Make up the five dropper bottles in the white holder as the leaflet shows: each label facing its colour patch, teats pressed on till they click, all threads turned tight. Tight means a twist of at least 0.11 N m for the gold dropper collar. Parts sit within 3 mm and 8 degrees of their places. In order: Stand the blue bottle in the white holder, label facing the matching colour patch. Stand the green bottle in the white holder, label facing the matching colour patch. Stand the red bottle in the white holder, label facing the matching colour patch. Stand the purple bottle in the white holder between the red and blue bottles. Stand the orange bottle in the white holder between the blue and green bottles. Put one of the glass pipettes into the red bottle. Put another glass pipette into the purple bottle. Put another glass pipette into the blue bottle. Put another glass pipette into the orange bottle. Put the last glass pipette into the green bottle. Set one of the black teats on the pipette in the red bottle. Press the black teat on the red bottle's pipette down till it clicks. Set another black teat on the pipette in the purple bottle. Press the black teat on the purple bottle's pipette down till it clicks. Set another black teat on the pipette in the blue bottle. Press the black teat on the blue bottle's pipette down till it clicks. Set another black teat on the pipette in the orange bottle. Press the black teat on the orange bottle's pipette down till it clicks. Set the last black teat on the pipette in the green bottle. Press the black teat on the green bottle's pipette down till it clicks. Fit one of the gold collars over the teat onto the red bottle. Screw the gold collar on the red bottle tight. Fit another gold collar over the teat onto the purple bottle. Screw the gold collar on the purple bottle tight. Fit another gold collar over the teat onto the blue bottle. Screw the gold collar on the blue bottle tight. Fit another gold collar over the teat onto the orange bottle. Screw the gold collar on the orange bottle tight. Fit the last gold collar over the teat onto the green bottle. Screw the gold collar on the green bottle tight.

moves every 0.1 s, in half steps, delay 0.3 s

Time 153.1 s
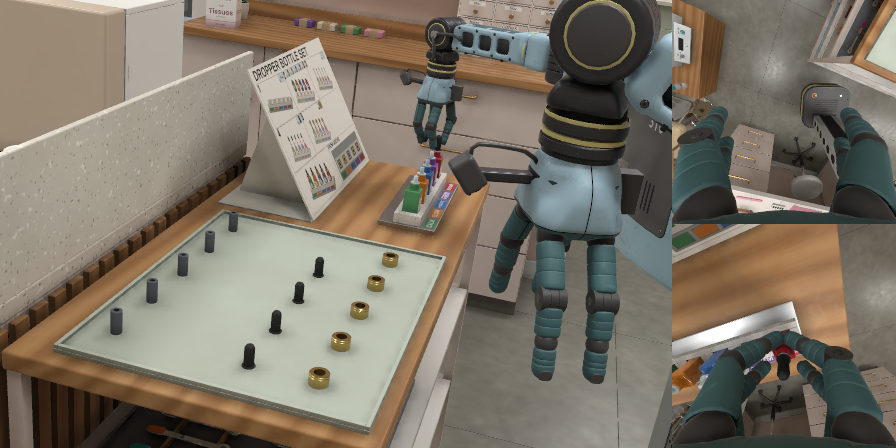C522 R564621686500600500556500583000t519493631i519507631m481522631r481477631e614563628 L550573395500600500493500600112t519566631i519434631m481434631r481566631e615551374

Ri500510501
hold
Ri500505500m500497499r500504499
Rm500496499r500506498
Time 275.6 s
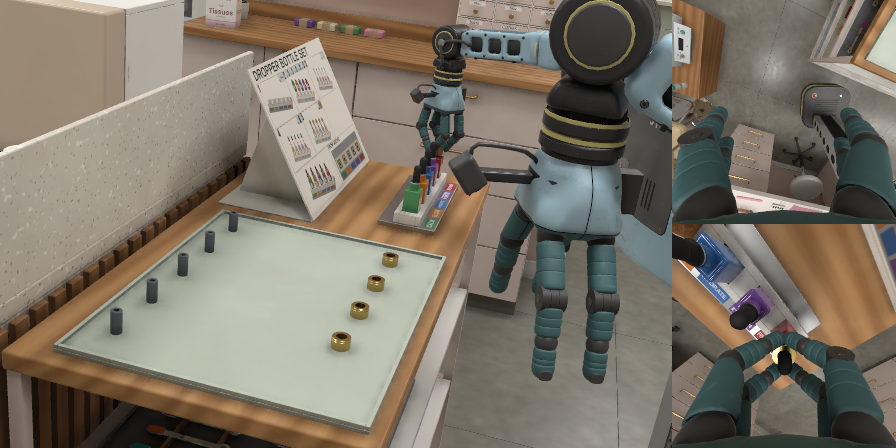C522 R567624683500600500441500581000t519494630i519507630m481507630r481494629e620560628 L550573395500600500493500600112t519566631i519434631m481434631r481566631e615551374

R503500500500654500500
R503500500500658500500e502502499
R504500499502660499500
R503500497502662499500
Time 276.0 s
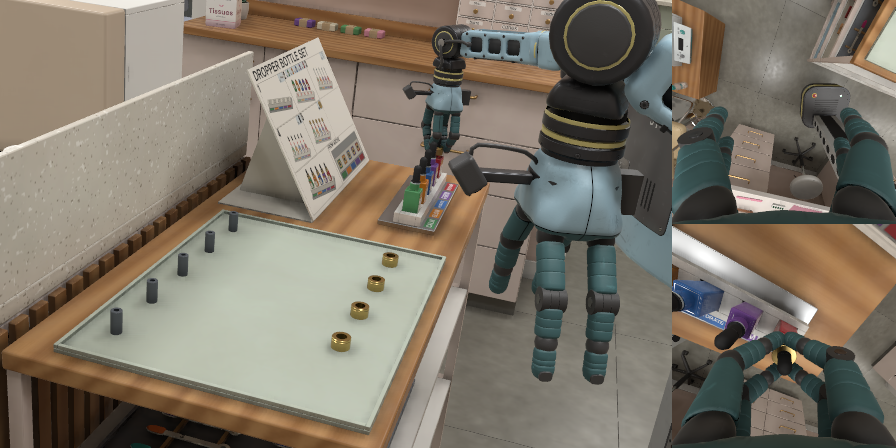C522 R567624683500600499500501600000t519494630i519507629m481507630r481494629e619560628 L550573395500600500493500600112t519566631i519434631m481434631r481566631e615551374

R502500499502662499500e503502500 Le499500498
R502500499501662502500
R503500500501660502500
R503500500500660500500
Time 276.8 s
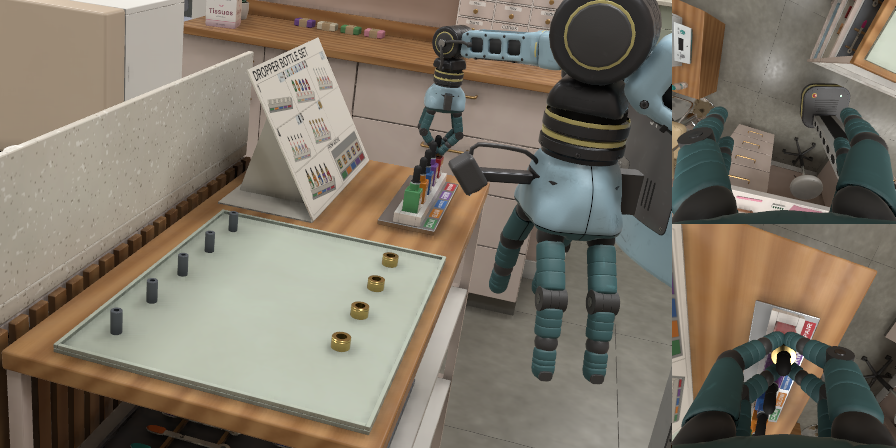C522 R567625683500600500599500489000t519494630i519507629m481507630r481494629e620560628 L550573395500600500493500600112t519566631i519434631m481434631r481566631e615551374

R502498499500662500500
R503498500500660500500
R503500500500660500500e500502500 Le499500498
R502500499500660500500
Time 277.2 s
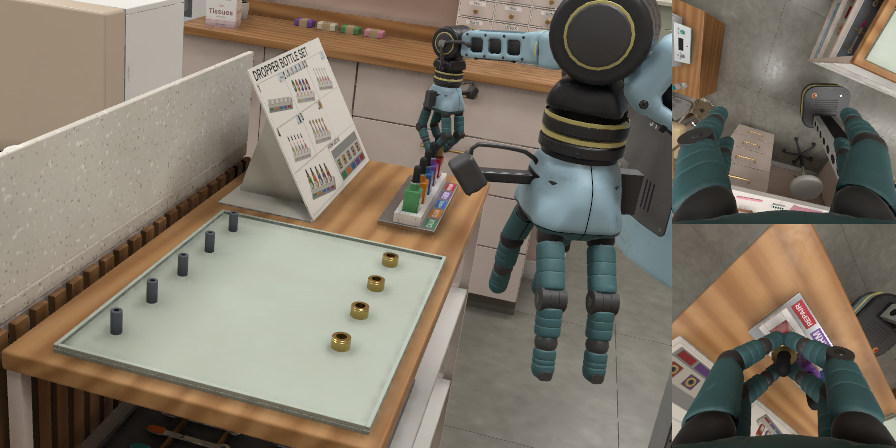C522 R567625683500600500543500410000t519494630i519507629m481507630r481494629e620560628 L550573395500600500493500600112t519566631i519434631m481434631r481566631e615552374

R503500497500662500500
R503498497500662500500e500500500
R503498500500662500500 Le504494502
R503498500500662500500e499500498
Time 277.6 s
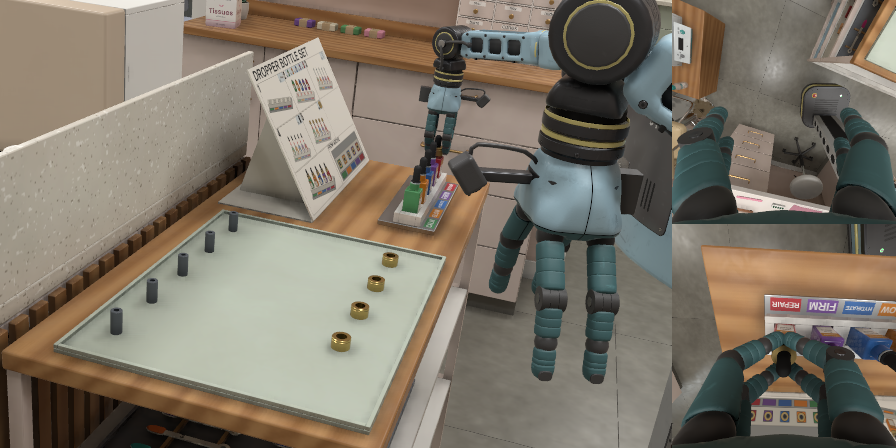C522 R567625683500600500457500410000t519494630i519507629m481507630r481494629e620560628 L550573395500600500493500600112t519566631i519434631m481434631r481566631e615552374

R502500499500662500500
R502500499500660500500
R502498499500652500500e501500502
R502498499501612502500
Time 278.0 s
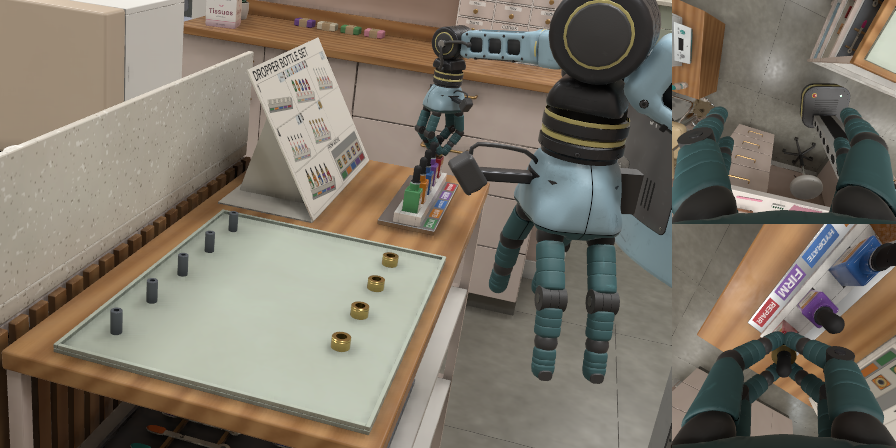C522 R567625683500600500402500478000t519494630i519507629m481507630r481494629e619559628 L550573395500600500493500600112t519566631i519434631m481434631r481566631e615551374

hold
hold
hold
hold
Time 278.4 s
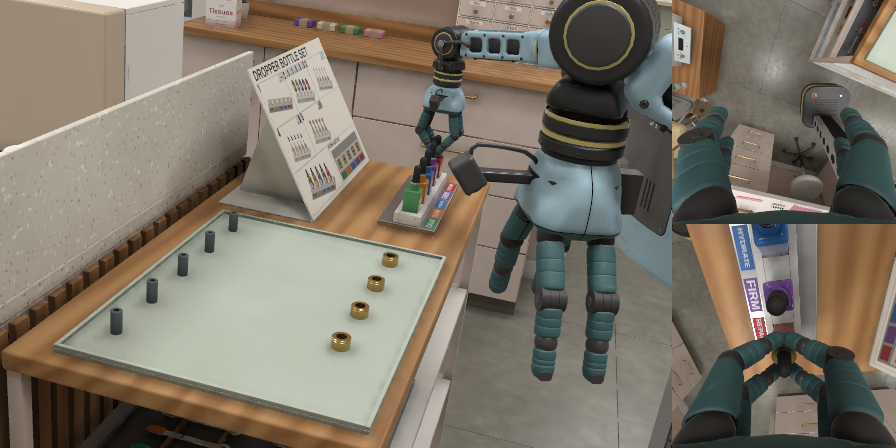C522 R567625683500600500409500541000t519494630i519507629m481507630r481494629e619559628 L550573395500600500493500600112t519566631i519434631m481434631r481566631e615551374

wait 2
Rm500508501r500491502
hold
Rm500508501r500489502
Rm500510502r500489502
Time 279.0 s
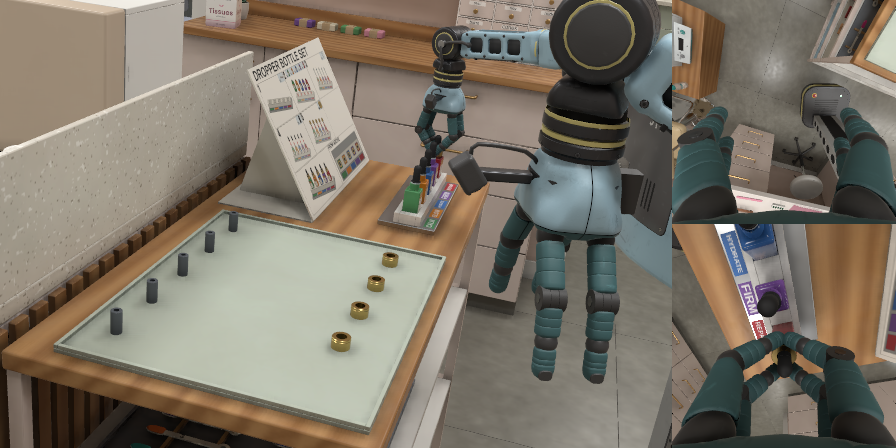C522 R567625683500600500412500547000t519494630i519507629m481507630r481494629e620559628 L550573395500600500493500600112t519566631i519434631m481434631r481566631e615551374

Rm500505501r500496500
Rm500501500r500501500
Rm500498500
Rm500497500
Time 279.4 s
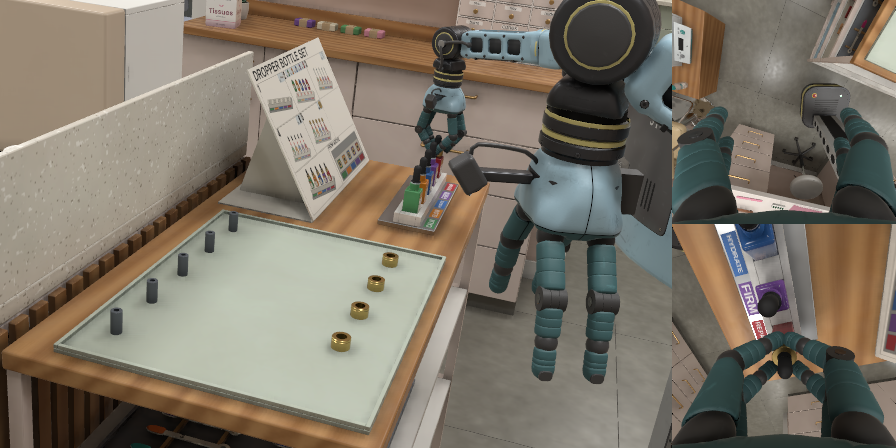C522 R567625683500600500412500547000t519494630i519507629m481517631r481482631e620559628 L550573395500600500493500600112t519566631i519434631m481434631r481566631e615551374

Rm500498500
hold
hold
R503490497500456500500
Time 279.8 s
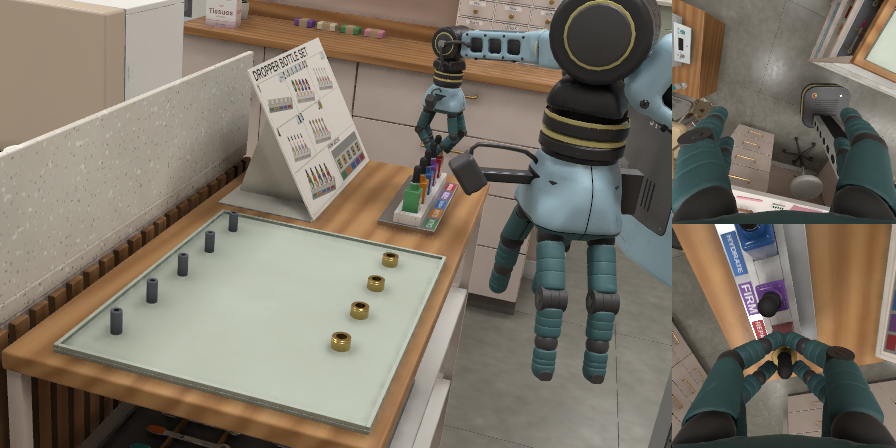C522 R567625683500600500412500547000t519494630i519507629m481516631r481484631e620559628 L550573395500600500493500600112t519566631i519434631m481434631r481566631e615551374

R503482495500412500500
R503476495500378500500e507502499 Le500498500
R506474495500364500500e508504501
R511480491499360498500e514504498
R516490488499358498500e520500496
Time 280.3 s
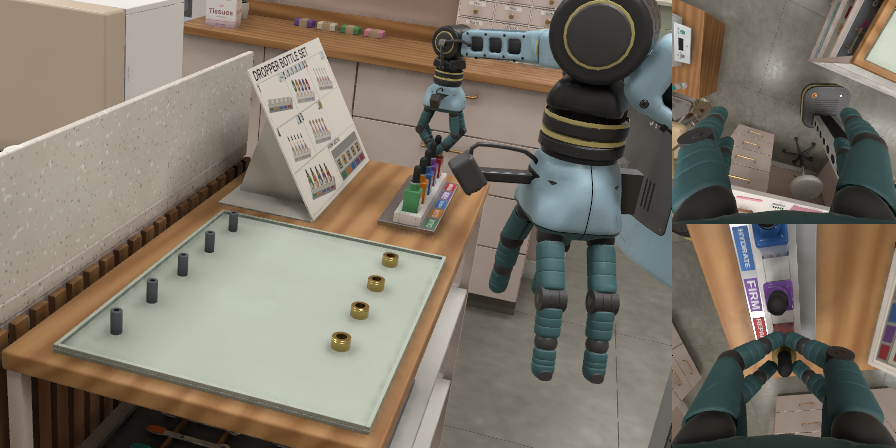C522 R567623682500600500402500521000t519494630i519507629m481516631r481484631e621559628 L550573395500600500493500600112t519566631i519434631m481434631r481566631e615551374

R522496489500358500500e523500496
R527498495500358500500e523500496
R522498504500356500500e513500497
R516498512500356500500e500502500
